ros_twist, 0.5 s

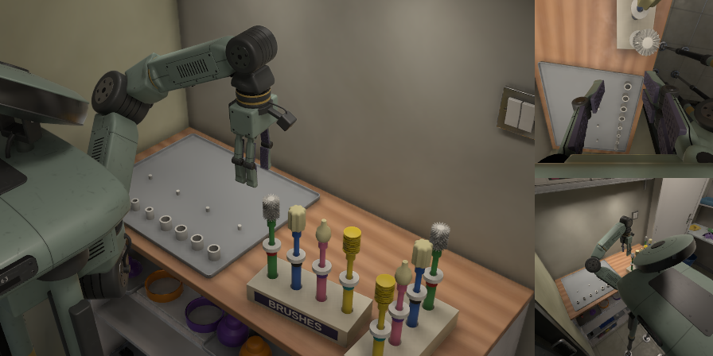R 538 -124 271, 0 0 -100, -99 -15 0, 53. Base. Camera -240 -874 993, 60 56 -57, 67 -74 -2

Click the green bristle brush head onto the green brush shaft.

twist: {linear: {x: 0.041, y: 0.109, z: 0.014}, angular: {x: 0.00, y: 0.00, z: 0.00}}
gripper: {position: 0.053}
cmd_vel: {linear: {x: 0.000, y: 0.000}, angular: {z: 0.000}}
